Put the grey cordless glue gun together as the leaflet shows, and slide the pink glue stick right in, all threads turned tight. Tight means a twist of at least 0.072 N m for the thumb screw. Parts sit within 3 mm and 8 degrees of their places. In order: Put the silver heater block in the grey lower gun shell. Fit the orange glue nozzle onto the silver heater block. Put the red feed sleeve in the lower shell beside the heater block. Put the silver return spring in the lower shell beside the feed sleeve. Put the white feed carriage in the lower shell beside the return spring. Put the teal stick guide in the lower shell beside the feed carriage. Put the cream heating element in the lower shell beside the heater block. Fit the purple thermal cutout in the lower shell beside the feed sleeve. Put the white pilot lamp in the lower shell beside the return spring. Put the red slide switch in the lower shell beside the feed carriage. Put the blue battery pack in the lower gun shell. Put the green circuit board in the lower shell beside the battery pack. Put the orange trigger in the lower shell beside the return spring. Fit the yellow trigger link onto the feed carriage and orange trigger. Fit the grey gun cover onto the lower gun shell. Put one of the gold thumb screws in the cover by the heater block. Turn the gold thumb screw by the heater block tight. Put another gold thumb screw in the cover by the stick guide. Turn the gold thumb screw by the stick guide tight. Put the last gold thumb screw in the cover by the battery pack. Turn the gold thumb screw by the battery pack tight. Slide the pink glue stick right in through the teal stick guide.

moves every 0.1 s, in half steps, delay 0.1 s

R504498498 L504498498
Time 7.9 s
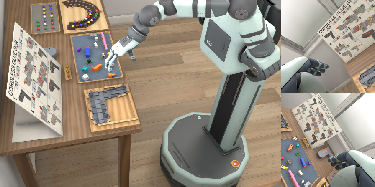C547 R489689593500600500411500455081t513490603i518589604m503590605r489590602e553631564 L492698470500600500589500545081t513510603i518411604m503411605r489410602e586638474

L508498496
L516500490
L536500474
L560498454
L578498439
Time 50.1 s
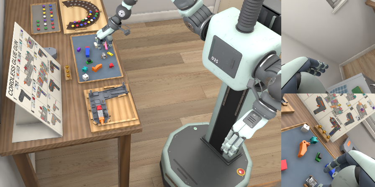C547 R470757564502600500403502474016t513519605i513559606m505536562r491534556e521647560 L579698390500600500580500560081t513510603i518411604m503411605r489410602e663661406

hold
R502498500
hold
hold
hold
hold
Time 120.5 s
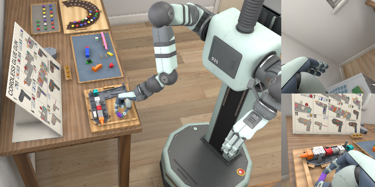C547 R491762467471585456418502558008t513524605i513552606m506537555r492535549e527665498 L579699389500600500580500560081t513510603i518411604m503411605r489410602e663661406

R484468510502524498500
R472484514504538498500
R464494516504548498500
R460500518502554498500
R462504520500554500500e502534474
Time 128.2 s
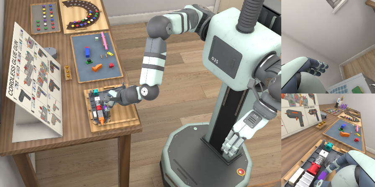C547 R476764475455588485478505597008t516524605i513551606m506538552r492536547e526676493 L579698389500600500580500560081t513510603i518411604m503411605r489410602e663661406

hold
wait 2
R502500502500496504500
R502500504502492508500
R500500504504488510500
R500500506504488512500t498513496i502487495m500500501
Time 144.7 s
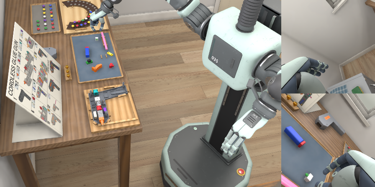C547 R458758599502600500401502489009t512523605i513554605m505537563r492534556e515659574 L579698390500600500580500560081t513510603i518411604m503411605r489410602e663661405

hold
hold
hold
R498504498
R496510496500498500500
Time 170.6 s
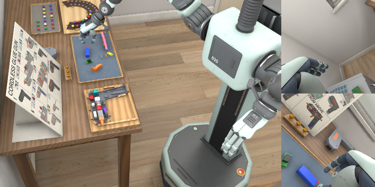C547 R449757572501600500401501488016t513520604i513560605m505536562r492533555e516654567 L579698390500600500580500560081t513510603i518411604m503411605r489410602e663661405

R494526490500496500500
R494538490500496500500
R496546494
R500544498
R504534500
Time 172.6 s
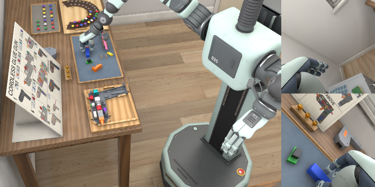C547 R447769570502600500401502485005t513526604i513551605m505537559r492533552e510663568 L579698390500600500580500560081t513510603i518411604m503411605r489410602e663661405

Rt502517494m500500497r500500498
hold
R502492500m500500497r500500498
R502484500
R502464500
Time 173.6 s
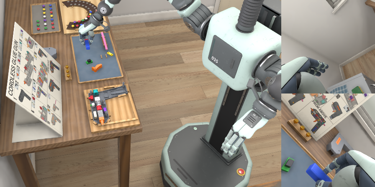C547 R449755568501600500402501480006t513526604i514551605m505538553r492534548e516654566 L579698390500600500580500560081t513510603i518411604m503411605r489410602e663661405

R553492418500440500500
R559498406500432500500e508490494
R563498402500430500500
R563498402498430500500
R563498404498430500500
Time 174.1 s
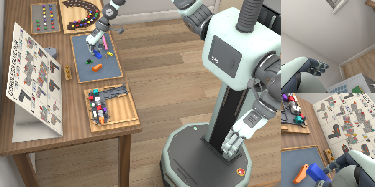C547 R462753545501600501428501431006t513526604i514551605m505538553r492535547e519650563 L579698390500600500580500560081t513510603i518411604m503411605r489410602e663661405

R561500404500432500500
R563500402500430498500t503517494r500501500
R563498402500430498500
R561498402498430500500
R561500402498432500500
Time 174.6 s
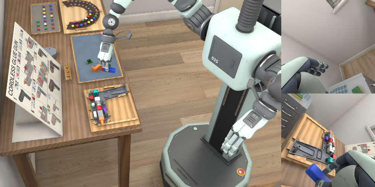C547 R478753520501600501482501402006t513526604i514551605m505538553r492536547e517649553 L579698390500600500580500560081t513510603i518411604m503411605r489410602e663661406

R555500416500440500500
R542500436500454500500
R526510462500472500500
R512528484
R504538498498496500500
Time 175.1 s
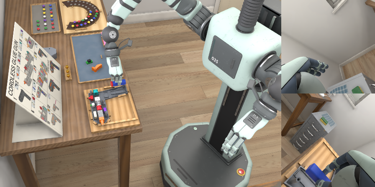C547 R488754502500600501524501403006t514526604i514551605m505538553r492536547e516651541 L579699389500600500580500560081t513510603i518411604m503411605r489410602e663661406

R500532504498500500500
R500520502
hold
R502500502
hold
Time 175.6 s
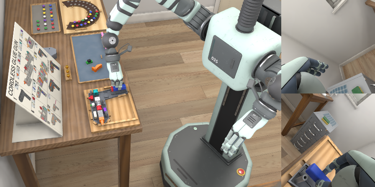C547 R488760502500600500525500403006t514526604i514551605m505538553r492536547e512655539 L579698390500600500580500560081t513510603i518411604m503411605r489410602e663661406

hold
hold
R500500500500500498500
R500502500
R500510502500500498500
R500518502500500498500t504517494
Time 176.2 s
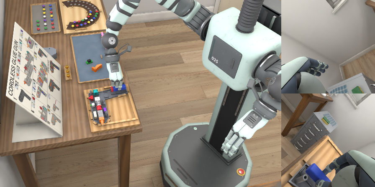C547 R488761502501600500525500403006t514526604i514551605m505538553r492536547e512656539 L579698389500600500580500560081t513510603i518411604m503411605r489410602e663661406

R500522502
R500520502
R502514502
R502512502
hold
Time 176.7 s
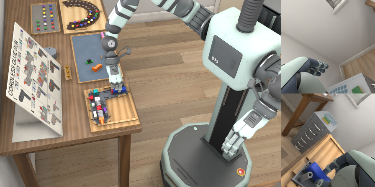C547 R488765502501600500525500403006t516526604i514550605m505538553r492536547e509659539 L580698390500600500580500560081t513510603i518411604m503411605r489410602e663661406

Rt501517494i501486495
hold
hold
hold
R500508502
R500500502
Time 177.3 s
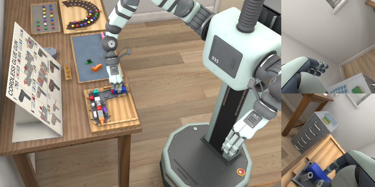C547 R488765502502600500525500403006t515526604i513550605m505538553r492536547e509659539 L580698390500600500580500560081t513510603i518411604m503411605r489410602e663661405

R502494502
R502492502
R502490502
hold
Rt500516494i503484494
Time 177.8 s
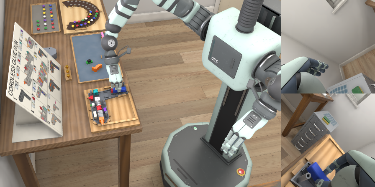C547 R488763502502600501525500403006t515526604i513551605m505538553r492536547e510658539 L579698389500600500580500560081t513510603i518411604m503411605r489410602e663661406

R502498502
hold
R500498502500498500500
R500498502498494500500
R502500502498492500500
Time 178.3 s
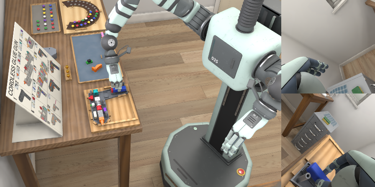C547 R488763502502600501526500403005t515526604i514551605m505538553r492536547e510658539 L579698389500600500580500560081t513510603i518411604m503411605r489410602e663661406

R500500504496488500500
R500500504496484498500
R500504502498488498500
R500508500
R502510500
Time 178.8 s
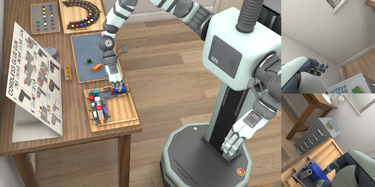C547 R488764503503600499535498406005t515526604i514551605m505538553r492536547e508660539 L579698390500600500580500560081t513510603i518411604m503411605r489410602e663661406

R502510502
R502510502t499516495
R502508502
hold
hold
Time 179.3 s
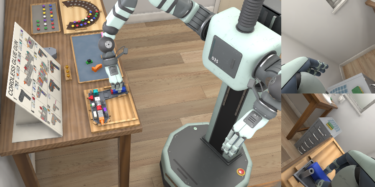C547 R488765502503600498535497406006t514526604i514551605m505538553r492536547e508662539 L580698390500600500580500560081t513510603i518411604m503411605r489410602e663661405

Rt500520492i503481492
R502512502t502530486i505472486
R502516502t502532484i505470484
R502520502t502532484i506470483
R500520502i506470483
R500500500500500500500i506469482
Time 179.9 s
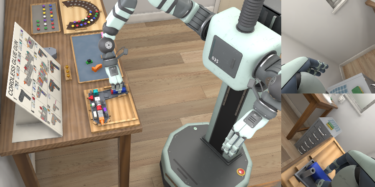C547 R488766502503600498535497406005t515527604i513550605m505538553r492536547e507662539 L580698390500600500580500560081t513510603i518411604m503411605r489410602e663661405

R500500502
hold
hold
hold
hold
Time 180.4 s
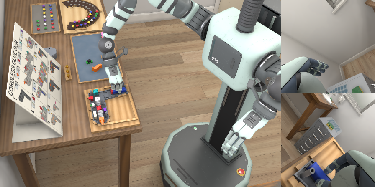C547 R488766502503600498535497407005t515526604i514550605m505538553r492536547e507662539 L579698389500600500580500560081t513510603i518411604m503411605r489410602e663661406

R502500502
R502498502t501525489i504476488
Rt500509497i501491497
Rt500499500i500501500
hold
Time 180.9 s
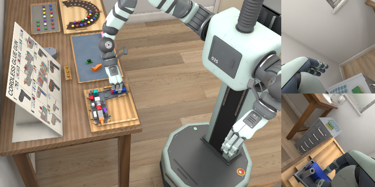C547 R488766502503600498535497406006t515526604i513551605m505538553r492536547e508662539 L579698389500600500580500560081t513510603i518411604m503411605r489410602e663661406

hold
Rt500499500i500500499
Rt500498500i500502500
Rt500496500i500504500
hold
Rt500498500m500499502r500499502
hold
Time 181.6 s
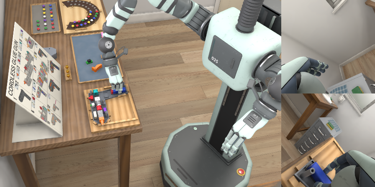C547 R488766502503600498535497406013t515521604i514555605m505538553r492536547e508662539 L579698390500600500580500560081t513510603i518411604m503411605r489410602e663661406

R500498502
hold
R500496504m500500501r500500501
R502488502t499500500m500500504r500499504
R502472502t498501500i499501500m500500505r500499504
R502456502m500500505r500499504
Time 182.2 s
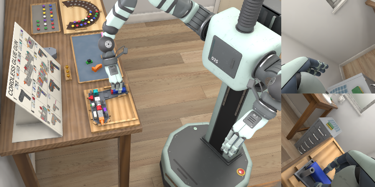C547 R488765503503600498535497406014t515520604i513556605m505537556r492535550e508661539 L579698390500600500580500560081t513510603i518411604m503411605r489410602e663661406

R496452504m500500502r500499503
R490460508m500500502
R488476508m500500502r500500502
R492492506
R496498504
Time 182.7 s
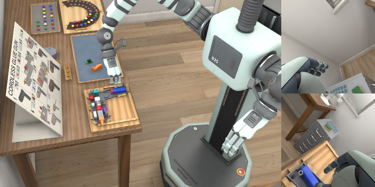C547 R486755504503600498535497406013t513521604i513558605m505536561r492534555e512655542 L580698390500600500580500560081t513510603i518411604m503411605r489410602e663661406

hold
hold
hold
R500500504500506500500t500499500i500501500
R496500510502514500500t500507499i501494499r500500499
R488498520502532500500t500501500i500500501r499500500
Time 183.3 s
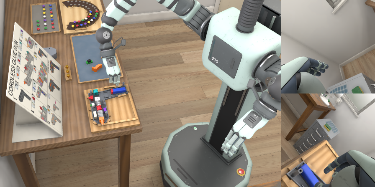C547 R485755504503600498534497406013t513521604i513558605m505536562r492534556e512656543 L579698390500600500580500560081t513510603i518411604m503411605r489410602e663661406

R482498530502550500500t500504499i500496499r499500500
R480498536500560500500t501514496i502486496m500500498r500500498
R478498540502564500500t500498501i500501500m500500501r501500500
R476498540502566500500
R476498538502566500500r500500501
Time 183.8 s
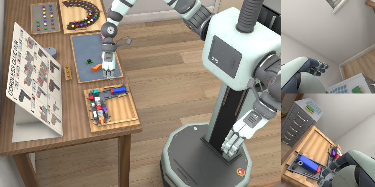C547 R481755511503600499491499400000t513531602i514548603m505536561r492534554e515651549 L579698390500600500580500560081t513510603i518411604m503411605r489410602e663661406

R476500538502566500500i499503501
R476498540502566500500
R476498540502566500500
R476498538502566502500
R478500538502566502500
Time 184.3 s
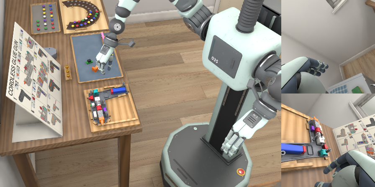C547 R474755521503600499436501423011t513522605i513557606m505536563r492534555e519647551 L579698390500600500580500560081t513510603i518411604m503411605r489410602e663661405

R478498538502566500500
R476498538500566500500
R476498538500566500500
R476500538502566500500
R476500538502568500500
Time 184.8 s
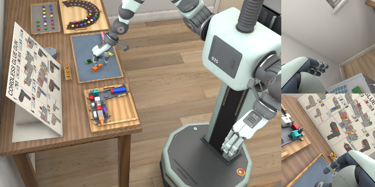C547 R468755531502600499404501472011t513522605i512557606m505536563r492534555e522645543 L579698390500600500580500560081t513510603i518411604m503411605r489410602e663661405

R476500536500568500500
R478500538500568500500
R476500538500566500500
R476498538500566500500
R476498538502568500500
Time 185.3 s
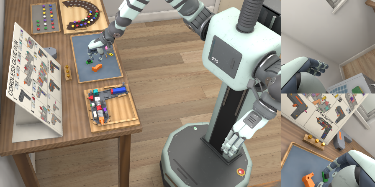C547 R461755541502600499405502532011t513522605i512557606m505536563r492534555e521647531 L579698389500600500580500560081t513510603i518411604m503411605r489410602e663661406

R478500540502568500500
R478506538500564502500
R480508534500558502500
R486508526500540500500
R494504516500522500500
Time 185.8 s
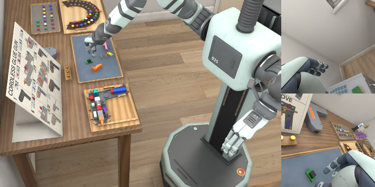C547 R455756550501600500439501579011t513522605i512557606m505536563r492534555e516654526 L579698389500600500580500560081t513510603i518411604m503411605r489410602e663661405

R498500508500510500500
hold
hold
hold
hold
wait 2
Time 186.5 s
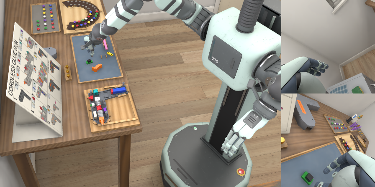C547 R453756552501600500447501585011t513522605i512557606m505536563r492534555e515656526 L579698389500600500580500560081t513510603i518411604m503411605r489410602e663661405

hold
R500500502
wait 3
R498504502
R494510506500498500500
R490526506
R490540508
R496548506
